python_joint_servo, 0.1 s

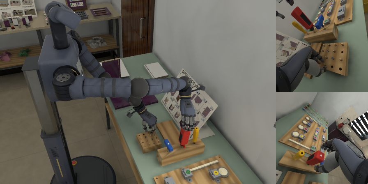R joints 92 12 -119 46 -104 96 -60, 669 -276 1110, -7 -11 -99, 3 -99 11, 68, tips 15 6 124, 21 88 125, 4 89 125, -13 89 122, -27 91 109. L joints 30 -1 -59 79 12 -60 23, 489 -131 923, 0 -1 -100, -79 62 0, 8, tips 15 -31 124, 15 -62 126, 6 -44 75, -10 -40 66, -22 -39 60. Torso joints 888. Base. Camera 252 -1167 2086, 12 77 -63, 99 -15 1
right.servo_j([1.599, 0.217, -2.081, 0.799, -1.811, 1.675, -1.040])
right.gripper.move(0.068)
right.move_thumb(0.015, 0.006, 0.124)
right.move_index(0.021, 0.088, 0.125)
right.move_middle(0.004, 0.089, 0.125)
right.move_ring(-0.013, 0.089, 0.122)
right.move_little(-0.027, 0.091, 0.109)
left.servo_j([0.522, -0.009, -1.033, 1.377, 0.203, -1.051, 0.400])
left.gripper.move(0.008)
left.move_thumb(0.015, -0.031, 0.124)
left.move_index(0.015, -0.062, 0.126)
left.move_middle(0.006, -0.044, 0.075)
left.move_ring(-0.010, -0.040, 0.066)
left.move_little(-0.022, -0.039, 0.060)
torso.move(0.888)
base.move(0.000, 0.000, 0.000)

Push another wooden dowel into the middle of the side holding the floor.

right.servo_j([1.598, 0.216, -2.081, 0.796, -1.811, 1.674, -1.042])
right.move_thumb(0.014, 0.006, 0.124)
left.servo_j([0.521, -0.011, -1.034, 1.368, 0.201, -1.042, 0.400])
left.move_thumb(0.015, -0.031, 0.125)
left.move_index(0.015, -0.063, 0.126)
left.move_ring(-0.010, -0.040, 0.067)
left.move_little(-0.021, -0.039, 0.060)
